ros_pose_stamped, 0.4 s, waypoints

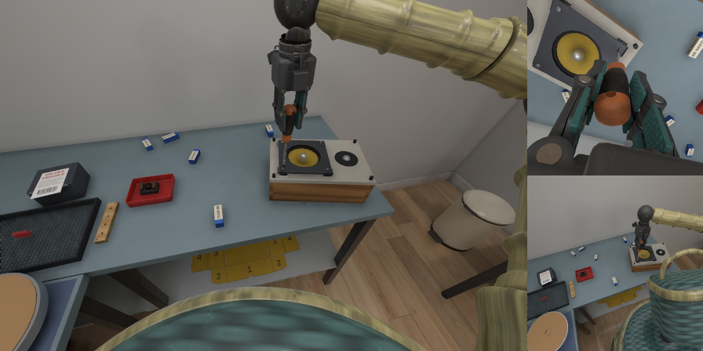R 601 -31 289, 1 -1 -100, -30 95 -1, 30. Base. Head 3 46. Camera 131 4 568, 69 4 -72, 6 -100 0
pose: {position: {x: 0.6012, y: -0.0309, z: 0.2893}, orientation: {x: -0.154, y: 0.988, z: -0.004, w: 0.004}}
gripper: {position: 0.0304}
base: {forward: 0.0000, left: 0.0000, turn_left: 0.000}
head: {pan: 0.058, tilt: 0.802}

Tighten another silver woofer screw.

pose: {position: {x: 0.6000, y: -0.0318, z: 0.2860}, orientation: {x: 0.186, y: 0.983, z: -0.004, w: -0.003}}
gripper: {position: 0.0001}
